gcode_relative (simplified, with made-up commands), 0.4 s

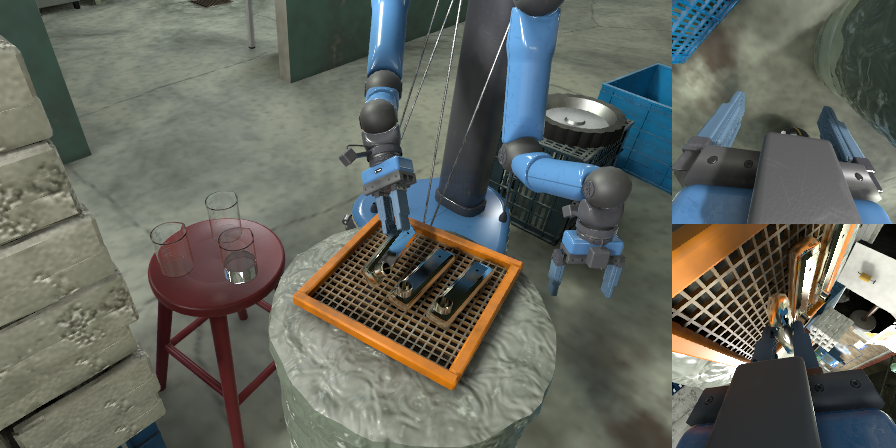R 589 320 730, 41 69 -60, -25 72 65, 24. L 316 586 590, 9 15 -98, 71 -70 -4, 94. Camera 1131 784 1303, -50 -59 -63, -76 65 0

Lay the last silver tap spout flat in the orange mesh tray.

T1 G91 G1 X0.1 Y0.1 Z-21.2 A-0.2 B0.3 C-0.5 S43.9
